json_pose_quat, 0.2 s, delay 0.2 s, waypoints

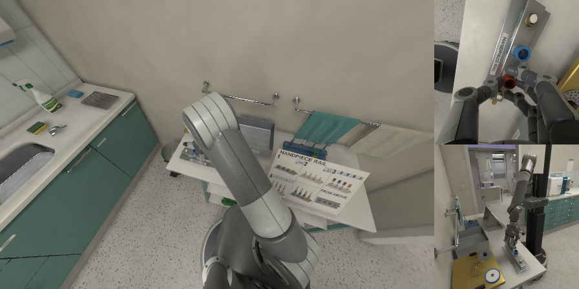R 444 426 88, 9 4 -99, 94 34 10, 21, tips 0 -17 174, 30 5 173, 0 27 179, -30 5 173. Base. Camera 8 180 903, 54 19 -82, 33 -95 0
{"arm": {"position": [0.444, 0.426, 0.088], "rotation": [0.028, 0.573, 0.818, 0.042], "gripper": 0.021, "thumb": [0.000, -0.017, 0.174], "index": [0.030, 0.005, 0.173], "middle": [0.000, 0.027, 0.179], "ring": [-0.030, 0.005, 0.173]}, "base": [0.000, 0.000, 0.000]}

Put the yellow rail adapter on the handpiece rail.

{"arm": {"position": [0.444, 0.428, 0.088], "rotation": [0.035, 0.689, 0.723, 0.033], "gripper": 0.007, "thumb": [0.000, 0.004, 0.164], "index": [0.030, 0.004, 0.173], "middle": [0.000, -0.001, 0.170], "ring": [-0.030, 0.004, 0.173]}}
